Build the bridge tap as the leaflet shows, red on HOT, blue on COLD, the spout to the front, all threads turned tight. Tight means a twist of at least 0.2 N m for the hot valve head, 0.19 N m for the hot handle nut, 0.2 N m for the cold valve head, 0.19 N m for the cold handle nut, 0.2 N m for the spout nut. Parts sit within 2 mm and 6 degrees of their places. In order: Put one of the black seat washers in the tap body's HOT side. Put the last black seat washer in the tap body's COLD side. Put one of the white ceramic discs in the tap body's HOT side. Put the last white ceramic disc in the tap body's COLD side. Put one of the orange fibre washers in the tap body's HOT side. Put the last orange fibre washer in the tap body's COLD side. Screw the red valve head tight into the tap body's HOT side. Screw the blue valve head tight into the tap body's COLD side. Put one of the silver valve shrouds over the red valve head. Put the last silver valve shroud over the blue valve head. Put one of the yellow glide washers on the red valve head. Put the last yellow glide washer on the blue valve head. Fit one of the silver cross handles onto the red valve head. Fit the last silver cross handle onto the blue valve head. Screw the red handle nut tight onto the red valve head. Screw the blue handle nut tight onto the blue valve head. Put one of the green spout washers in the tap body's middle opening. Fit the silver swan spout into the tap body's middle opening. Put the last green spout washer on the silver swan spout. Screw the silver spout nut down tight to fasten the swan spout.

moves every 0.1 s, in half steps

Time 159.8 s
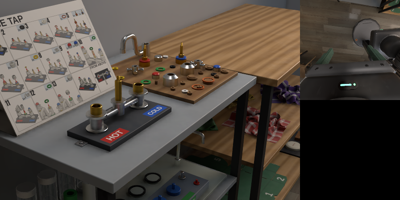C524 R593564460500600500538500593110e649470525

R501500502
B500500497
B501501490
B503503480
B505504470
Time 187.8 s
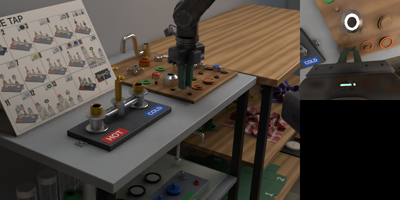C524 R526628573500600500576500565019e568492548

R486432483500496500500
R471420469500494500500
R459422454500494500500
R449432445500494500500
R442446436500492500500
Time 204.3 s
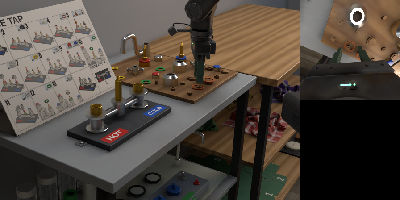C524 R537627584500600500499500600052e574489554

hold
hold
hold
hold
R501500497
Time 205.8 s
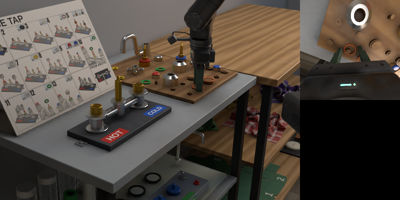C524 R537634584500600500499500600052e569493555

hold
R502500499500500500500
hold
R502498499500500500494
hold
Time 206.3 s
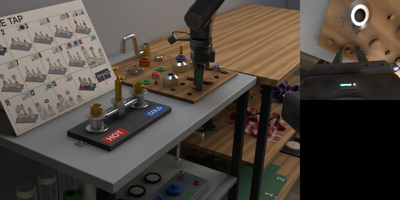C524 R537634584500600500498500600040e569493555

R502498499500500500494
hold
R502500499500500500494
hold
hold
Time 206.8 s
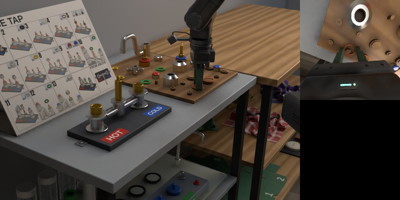C524 R537634584500600500498500600039e569493555

R502492499
R502482499
R502466499
R497450497500502500500
R484430484500508500500
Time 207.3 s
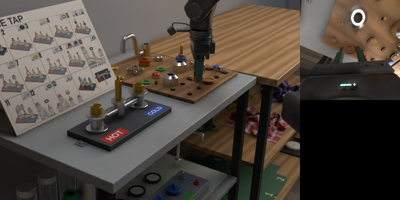C524 R536625583500600500500500600039e574489553

R471418467500512500500
R457422450500514500500
R446436439500514500500
R437450434500514500500
R434458430500516500500
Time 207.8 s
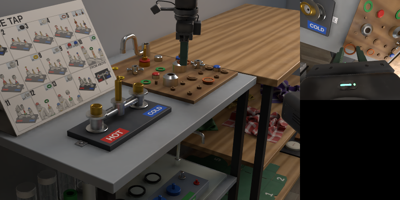C524 R522607568500600501513499599039e582483542

R434466429498516501500
R431472427498516501500
R431476425498516501500
R431480425501516502500
R431482425501516502500
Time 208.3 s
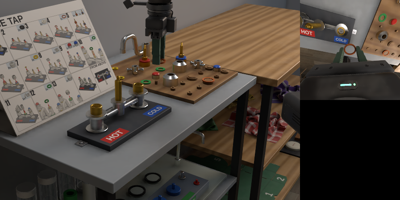C524 R503601547500600501529499596039e576486533

R431482425498516501500
R431484425498516501500
R429488426500514500500
R429492426500514500500
R429498426498516501500
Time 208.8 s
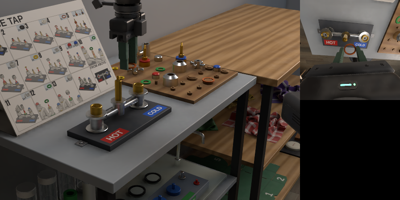C524 R483597527501600501542499591039e565494524

R431506425499516503500
R433518427499516503500
R440540435500516500500
R448560447500514500500
R469564468499510503500
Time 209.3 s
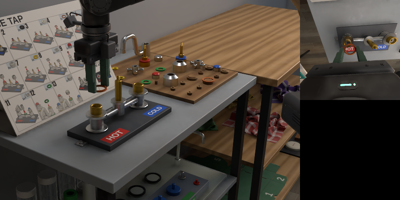C524 R466608509501600501555499584039e551509513

R488556487499506503500
R499532498
hold
R501498502
hold
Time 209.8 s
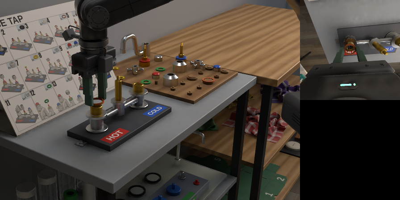C524 R465614508500600500556500583039e548513512

hold
R503502501
R503508501
R503512501
R501514502
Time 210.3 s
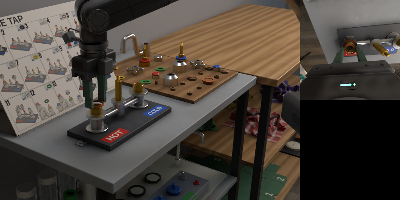C524 R465616508500600500556500583039e548514512

R501520502
R503526501
R503522501
R503512501500500500510
R503506501
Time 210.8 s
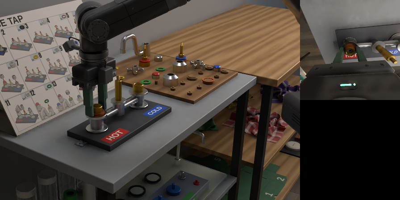C524 R465621508500600500556500583039e546516512

hold
hold
hold
hold
hold
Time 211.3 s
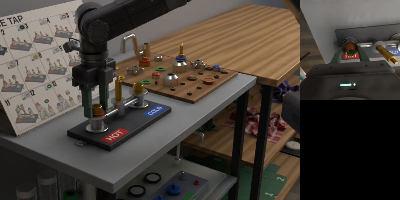C524 R465622508500600500556500583049e546517512

hold
R501498504
hold
hold
R503498501
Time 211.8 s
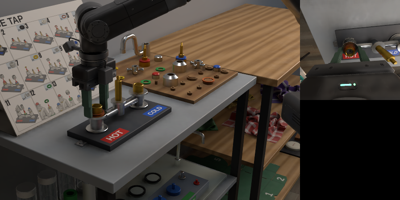C524 R465621508500600500556500583049e546516512

hold
R503494501
R503472501
R503444503
R509416508
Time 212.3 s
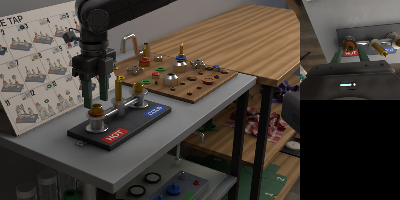C524 R466613509500600500556500583049e548514512

R515402514
R529406531
R545426549
R560464565
R571498572
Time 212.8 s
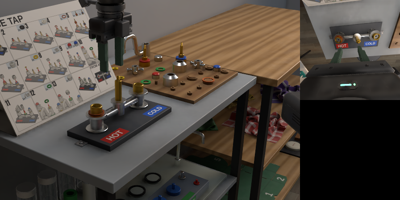C524 R477596521500600500556500583049e560499519

R574520575
R574526575500500500503
R572526576
R573526578
R574526575
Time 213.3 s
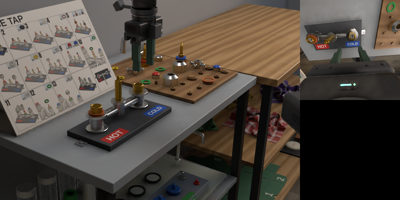C524 R496603542500600500556500583052e570490529

R574526575
R574526575
R572528576
R572526576
R574526575
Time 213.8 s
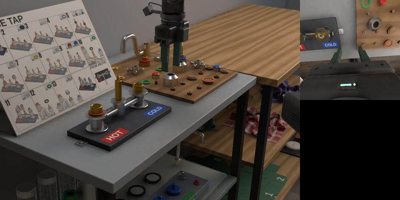C524 R516611562500600500556500583052e576486538

R573526574
R571526574
R572528576
R574528575
R573528574
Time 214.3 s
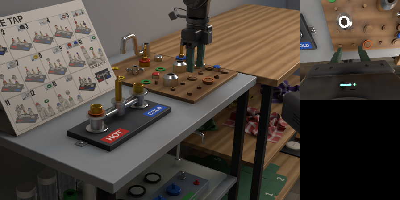C524 R535618583500600500556501583052e580485550

R570530570
R558532559
R543528543
R522516523
R508504506
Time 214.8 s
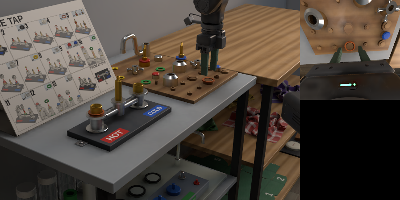C524 R546625595500600500556500583052e580487560

hold
hold
hold
hold
R501500497
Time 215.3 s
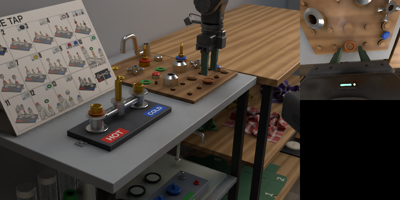C524 R546625595500600500556500583052e580487560

hold
hold
hold
R502518499
R503536501
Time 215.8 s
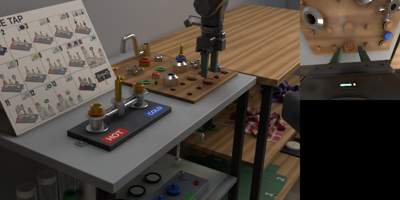C524 R546627594500600500556500583052e578488560

R503534501
R502518499
R504508499
hold
R502498499
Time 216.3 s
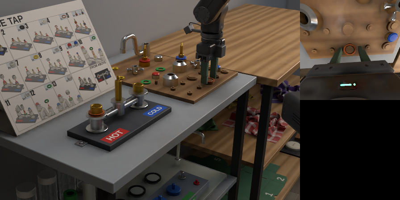C524 R547632595500600500556500583052e574491562

R500498500500500500494
hold
hold
hold
R501498497500500500494
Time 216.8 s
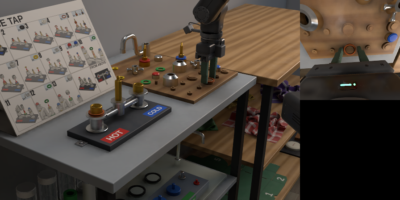C524 R546632595500600500556500583040e574491562

hold
R502498499501500502494
hold
R502500499500500500500
R502500499500500500504
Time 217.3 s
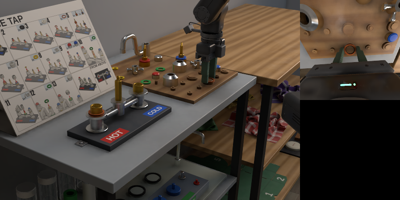C524 R546632595500600500556500583039e575491562

hold
hold
R502492499
R499484498
R490476487
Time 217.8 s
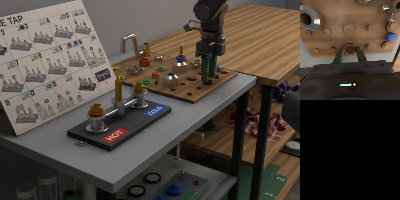C524 R546630594500600500556500583039e576490562

R473470475
R453466456
R435466441
R427468435
R427468433
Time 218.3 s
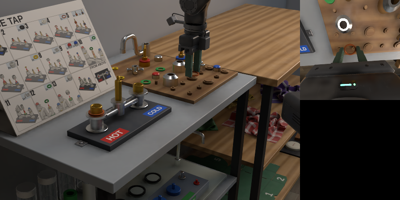C524 R530621580500600500556500583039e575488551

R427468433
R425470433
R425472433
R427474433
R427474433
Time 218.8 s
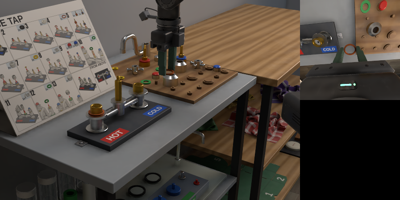C524 R511614564500600500556500583039e571489540

R425476433
R425482433
R430492438
R448508453
R471522474
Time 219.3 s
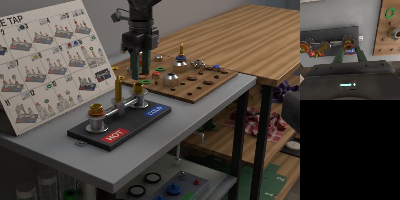C524 R492612546500600500556500583039e563495532

R488518489
hold
hold
hold
hold
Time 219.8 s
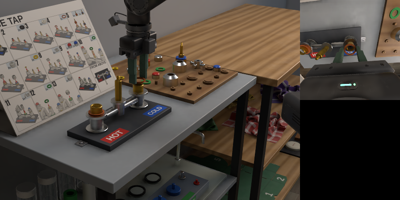C524 R491614545500600500556500583039e561496531

hold
hold
R501498504
hold
R503500501
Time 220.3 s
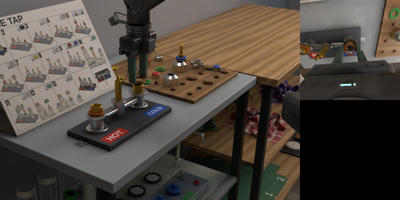C524 R490614546500600500556500583039e561496531

hold
hold
R502502499
R502506499
R502512499
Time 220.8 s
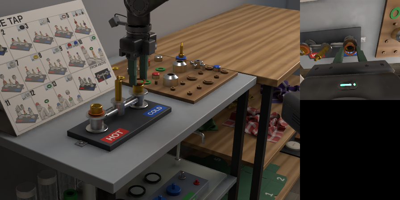C524 R491615545500600500556500583039e561497531

R500516500
R500522500
R503524501
R503520501
R503514501500500500510
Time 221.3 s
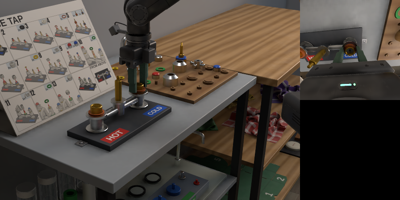C524 R490621546500600500556500583039e558499531

R502506499
hold
hold
hold
hold
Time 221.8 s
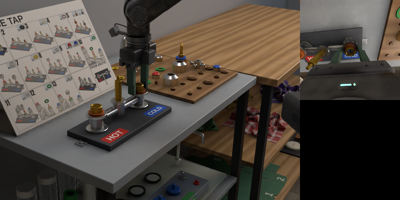C524 R491622545500600500556500583049e557500531

R501474504500492500500
R502450514500480500500
R503438543500450500500
R504442572500420500500
R505456597500404500500
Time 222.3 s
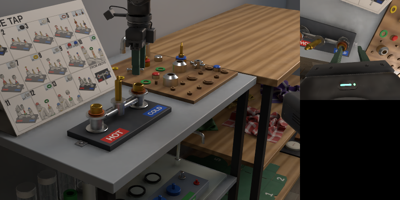C524 R491610554500600500523500597049e563495536

R507472609500400500500
R508486613500398500500
R506494613500398500500
R507500615502398499500
R507504615503396501500
